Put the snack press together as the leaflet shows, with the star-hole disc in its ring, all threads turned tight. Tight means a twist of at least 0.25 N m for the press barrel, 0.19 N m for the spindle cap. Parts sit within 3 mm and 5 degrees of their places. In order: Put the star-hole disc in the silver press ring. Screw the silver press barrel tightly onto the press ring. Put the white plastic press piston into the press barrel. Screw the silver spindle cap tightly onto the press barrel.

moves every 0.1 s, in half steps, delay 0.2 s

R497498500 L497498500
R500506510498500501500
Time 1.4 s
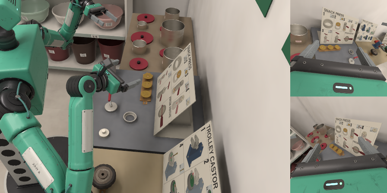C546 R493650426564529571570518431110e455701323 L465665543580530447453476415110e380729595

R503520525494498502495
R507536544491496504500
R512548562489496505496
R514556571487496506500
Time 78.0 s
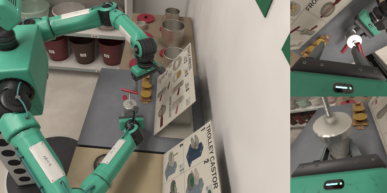C546 R494736449490539591599500511053e452703322 L510699455500600500423500437079e464651538

L442498480499478498500
L434498503500478500500
L439500529500478500500
L453500544500478500500
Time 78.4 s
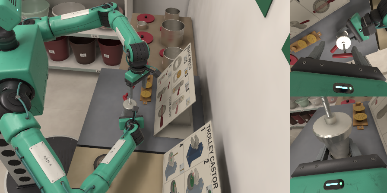C546 R494736449490540591599499511053e452703322 L501699449501600500435501424079e464650533

L469500546501478502500
L484498533501478502500
L499498496
L508498460500496500500
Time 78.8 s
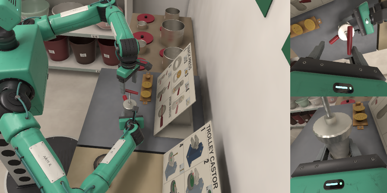C546 R494736449490540591599500511053e452703322 L492699457501600500449501414079e462649544

L509500447
L507500458
L504498478
hold
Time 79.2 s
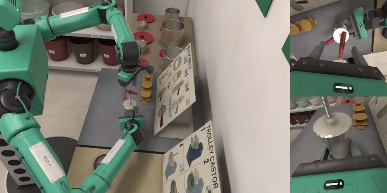C546 R494736449490540591599500511053e452703322 L494699449500600501452501412079e463649538

hold
L497500502500500500460
L497500502500500500460
L498498501500500500460
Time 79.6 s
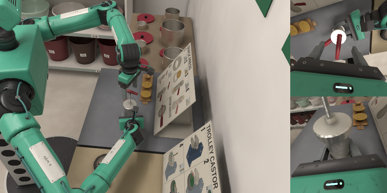C546 R494736449490540591599500511053e452703322 L494699447500600500452501412079e464649535

L498498501500500500460
L498498501500500500462
hold
hold
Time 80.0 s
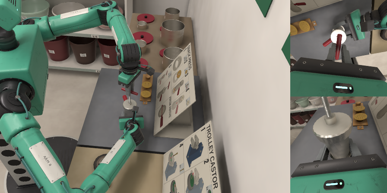C546 R494736449490540591599499511053e452703322 L494699447500600501452501412013e464649535

hold
L497500500500516500500
L497500500498532501500
L497498500498542501500
L497498500498546501500
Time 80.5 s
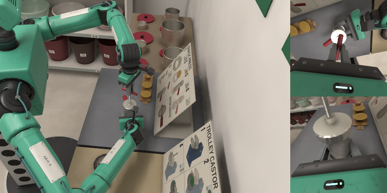C546 R494736449490540591599500511053e452703322 L494699447500600501448501414012e464649535

L497498500497548500500
L498498501497548500500
L498498501498548501500
L497498500498548501500
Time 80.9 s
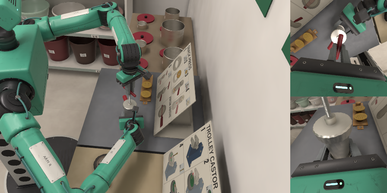C546 R494736449490540591599500511053e452703322 L494699447500600501423501436012e464650535

L497498500498546501500
L498498501500540500500
L498498501500524500500
hold
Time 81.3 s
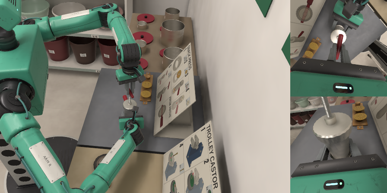C546 R494736449491540591599500510053e452703322 L494699447500600500406500465012e464652535

hold
R498498501500500500500
hold
hold
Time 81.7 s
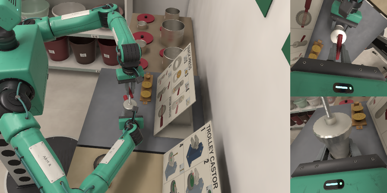C546 R495737449492540591600500508053e452702321 L494699447500600500404500473013e464652535

hold
R497498502500500500500
hold
hold
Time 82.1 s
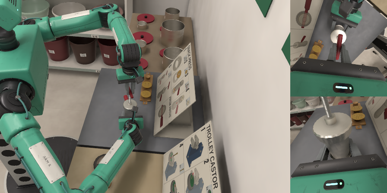C546 R495737449494540592600499507053e452702321 L495699447500600500403500474013e464652535

hold
R497498502500498500524 L497498502500504500527
hold
hold
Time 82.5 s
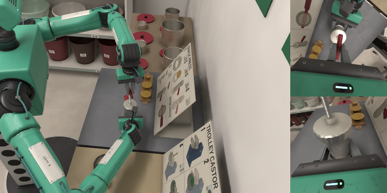C546 R495737449495540592600499505056e452702321 L494699447500600500403500474013e464652535

R498498501500498500500
hold
R497498490496494501500 L497486502
R498498470490490500507 L497464502
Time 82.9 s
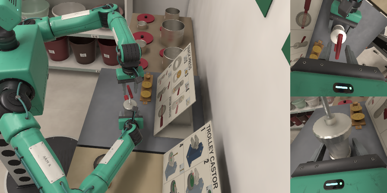C546 R495736449494540592600500506077e452702321 L494699447500600500403500476040e464652535

R501492446484496499500 L487452506495500493500
R501484423482502498504 L469454515491500484500
R492480410479502498500 L451464525488498477500
R480482406479502498504 L442476532484498470500
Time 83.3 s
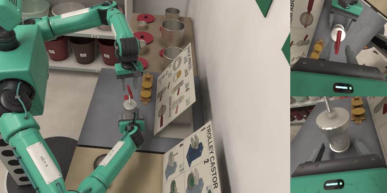C546 R495735440491547588600500510088e450698318 L493692448503600498403503476040e463649536

R471484408479502498500 L438484534482500468500
R467484406479502498504 L437484535484500467500
R467484406477502499500 L443484531486500470500
R467486406477504499505 L455488522489500478500
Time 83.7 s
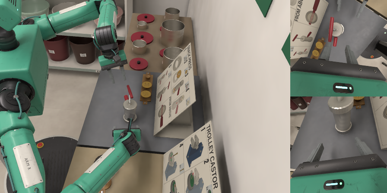C546 R490732420494560580600501507096e438687307 L481687455526596486406521474040e458646552

R467486406479504498500 L473492514492500489500
R469484404479502498503
R467482406477502499500 L497498502500500500500
R467484406477502499504
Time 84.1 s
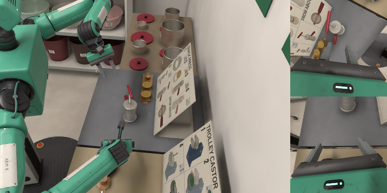C546 R482729399497572569600501504104e422676298 L473684459539590479410532472040e453645562

R467484408479502498500
R470484413479502498500
R475486427483502500500e445480492
R481490450488502501500e459490495
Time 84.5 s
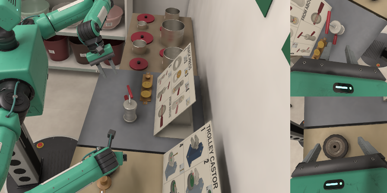C546 R475725378499582557600500502108e405666294 L473684459539590479410532472040e453645562

R490494473e479490498
R496498491497500500500e494498499
R497498500e503504500
Re503498500 L498498501
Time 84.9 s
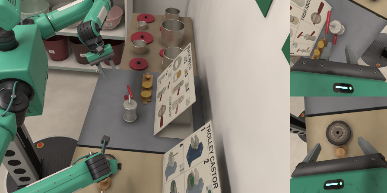C546 R471724369499586551600501501108e395661293 L473684459539590479410532472040e453645562

R497498502
hold
hold
hold
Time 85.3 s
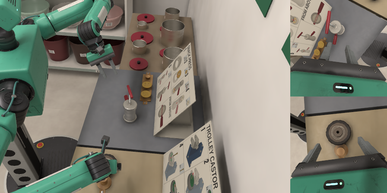C546 R471724369499586550600501501108e395661293 L473684459539590479410532472040e453645562

R497512517
R496528532
R496542542
R496546547
R497540537
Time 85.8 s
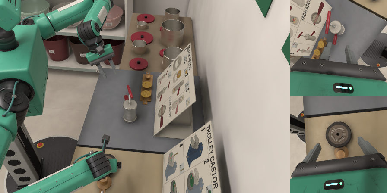C546 R471727372499586550600501501108e398662293 L473684459539590479410532472040e453645562

R496534522
R496530512
R496530508
R497524507
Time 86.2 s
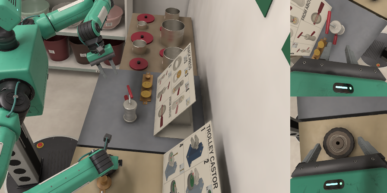C546 R471736379499587550600501501108e405666294 L473684459539590479410532472040e453645562

R498516504
R498506501
hold
hold
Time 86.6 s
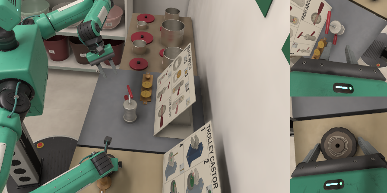C546 R471742381499587550600501501108e407667294 L473684459539590479410532472040e453645562

R497498502499500498460
R498498501500500500460
R498498501500500500460
R498498501500500500490
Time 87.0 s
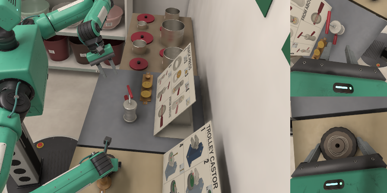C546 R471742381500587550600500501098e407667294 L473684459539590479410532472040e453645562

R498498501500500500490
R498498501500500500490
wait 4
R498478501
R498456501
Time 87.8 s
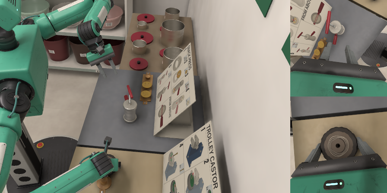C546 R471742380499587550600501501098e407667294 L473684459539590479410532472040e453645562

R499434498
R497426490
R499448461
R500480434
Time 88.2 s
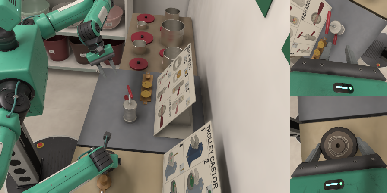C546 R471732380499587550600500500098e405666294 L473684459539590479410532472040e453645562

R499496427e456484497
R499500437
R499508461
R498518484
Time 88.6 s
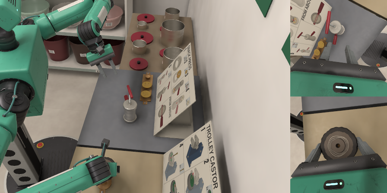C546 R471728367499586550600500500098e395661293 L473684458539590479410532472040e453645562

R498514497
hold
hold
hold
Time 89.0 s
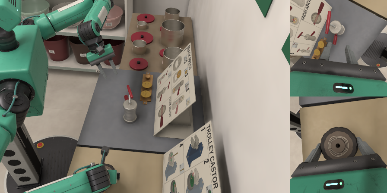C546 R471731363499587550600500500098e393660293 L473684459539590479410532472040e453645562

R497498502
R497502502
R498504501
R498506501
R498506501
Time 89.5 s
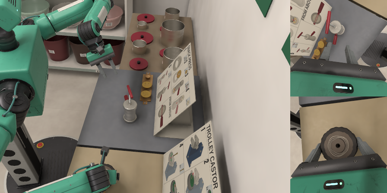C546 R471732363499587550600500500098e393660293 L473684459539590479410532472040e453645562

R498504501
R498496501
hold
hold
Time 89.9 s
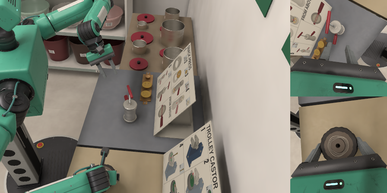C546 R471732363500586550600500500098e394660293 L473684459539590479410532472040e453645562

hold
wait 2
R498498501500500500512
hold
hold
